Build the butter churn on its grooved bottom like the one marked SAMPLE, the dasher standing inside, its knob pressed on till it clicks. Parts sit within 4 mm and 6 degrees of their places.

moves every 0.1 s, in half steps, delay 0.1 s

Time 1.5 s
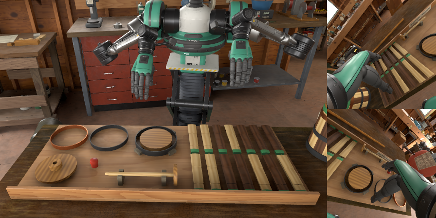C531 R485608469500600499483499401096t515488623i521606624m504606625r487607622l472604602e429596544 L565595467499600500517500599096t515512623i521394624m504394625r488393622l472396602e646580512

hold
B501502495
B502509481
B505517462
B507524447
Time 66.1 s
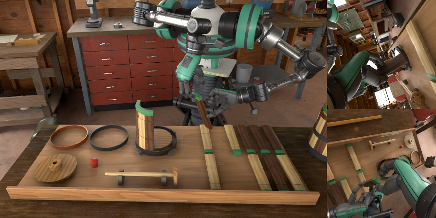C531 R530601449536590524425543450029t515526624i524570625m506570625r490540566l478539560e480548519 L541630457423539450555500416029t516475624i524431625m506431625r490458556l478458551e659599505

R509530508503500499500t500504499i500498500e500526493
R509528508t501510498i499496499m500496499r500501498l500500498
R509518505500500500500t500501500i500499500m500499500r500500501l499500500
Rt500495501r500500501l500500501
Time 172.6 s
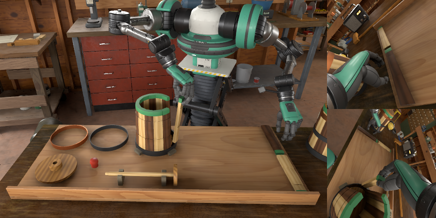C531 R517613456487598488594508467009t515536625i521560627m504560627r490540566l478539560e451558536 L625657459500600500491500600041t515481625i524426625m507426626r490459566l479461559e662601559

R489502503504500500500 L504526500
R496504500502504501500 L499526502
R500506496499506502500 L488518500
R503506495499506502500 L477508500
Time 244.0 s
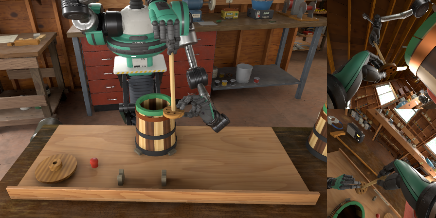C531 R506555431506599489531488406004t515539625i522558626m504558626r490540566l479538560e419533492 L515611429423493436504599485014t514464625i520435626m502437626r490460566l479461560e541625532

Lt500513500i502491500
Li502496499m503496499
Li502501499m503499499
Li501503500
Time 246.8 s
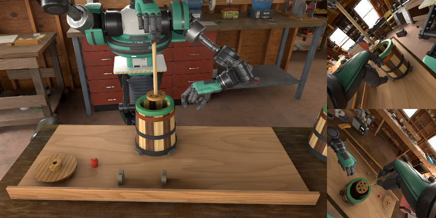C531 R493556459501600494531493405004t515539625i522558626m504558626r490540566l479539560e400528496 L527620454466594501594534498036t515478625i523428625m506427625r490460566l479461560e574598530

hold
L497498501
hold
hold
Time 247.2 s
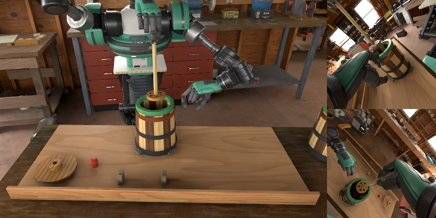C531 R493555459501600494531493405004t515539625i522558626m504558626r490540566l479539560e400528496 L527620454466594501594534497036t515478625i523428625m506427625r490460566l479461560e574598530

hold
R499508502502500501500
R498520503
R496542502504500500500
R496562500506500501500
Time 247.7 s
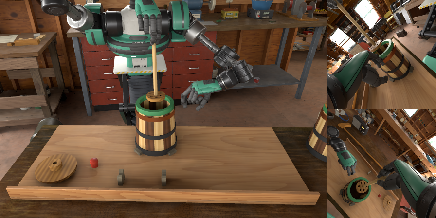C531 R492558460501600494532494405004t515539625i522558626m504558626r490540566l479539560e399530495 L527620454466594501594534497036t515478625i523428625m506427625r490460566l479461560e574598530

R496580495
R497588493503500502500e491530488
R499592495e493528489
R499594497502500501500e496530488
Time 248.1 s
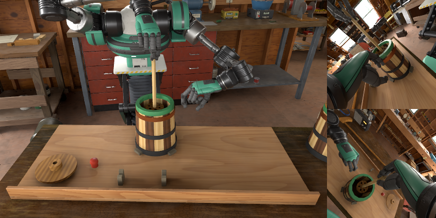C531 R492572459500600498532498405004t515539625i522558626m504558626r490540566l479539560e398535493 L527620454466594501594534498036t515478625i523428625m506427625r490460566l479461560e574599530

R498594499
R498594499
R498582499
R500566500
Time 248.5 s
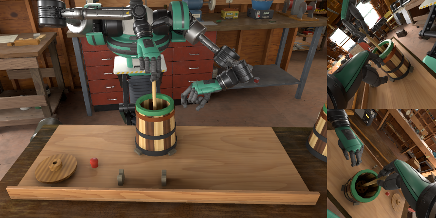C531 R491592459500600499532499405004t515539625i522558626m504558626r490540566l479539560e397542490 L527620454466594501594534497036t515478625i523428625m506427625r490460566l479461560e574599530

R499542502
R499520502
R499508502
R500504500e503494502
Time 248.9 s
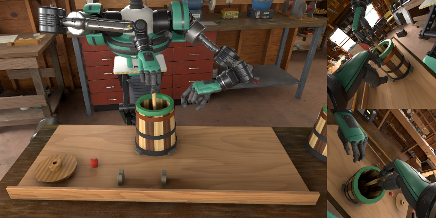C531 R491602459500600498532499405004t515539625i522558626m504558626r490540566l479539560e397546489 L527620454466594501594534498036t515478625i523428625m506427625r490460566l479461560e574599530

R500502500
hold
hold
R502506501
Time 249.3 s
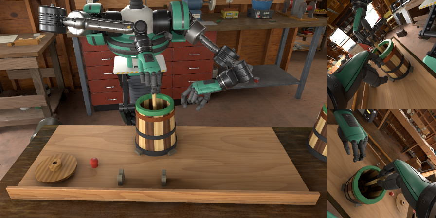C531 R491603459500600498532499405004t515539625i522558626m504558626r490540566l479539560e397546489 L527620454466594501594534498036t515478625i523428625m506427625r490460566l479461560e574599530

R503510502
R505512503
R503510502
R502508501
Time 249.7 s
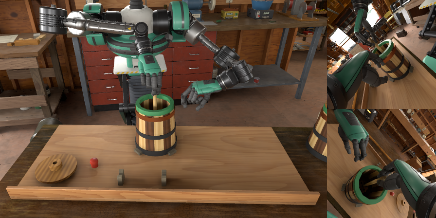C531 R492605459500600499532499405004t515539625i522558626m504558626r490540566l479539560e398547488 L527620454466594501594534498036t515478625i523428625m506427625r490460566l479461560e574599530

R502506501
R499504502
R496506502
hold
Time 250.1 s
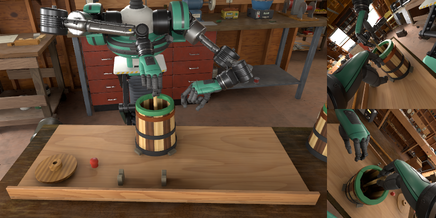C531 R492605459500600498532498405004t515539625i522558626m504558626r490540566l479539560e398547488 L527620454466594501594534497036t515478625i523428625m506427625r490460566l479461560e574599530

hold
Rt500504498i499499500m499498499
Rt500506495i498498499m499497498
Rt500505496i499498499m499498498
R497502501t500503500i500499500m501499500
